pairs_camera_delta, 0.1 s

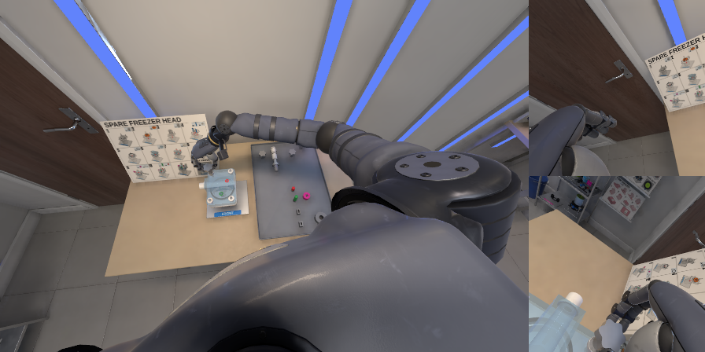R -218 -38 684, -3 52 85, -99 8 -8, 25, tips 15 27 124, 24 68 125, 6 67 125, -10 43 56, -22 42 51. L -569 84 244, 0 46 89, 48 78 -41, 96, tips 15 12 123, 21 -106 124, 4 -106 125, -13 -107 122, -28 -104 102. Base. Head -29 62. Camera 791, 0 -46 -89

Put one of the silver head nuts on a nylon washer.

R: position x=+0 y=+1 z=+2 grip=-15 thumb thumb_x=+2 thumb_y=+9 thumb_z=-2 index index_x=-1 index_y=-7 index_z=-2 middle middle_x=+0 middle_y=-3 middle_z=-1 ring ring_x=+0 ring_y=+0 ring_z=+0 little little_x=+0 little_y=+0 little_z=+0 | L: position x=+0 y=+0 z=+0 | base forward=+0 left=+0 turn_left=+0.0
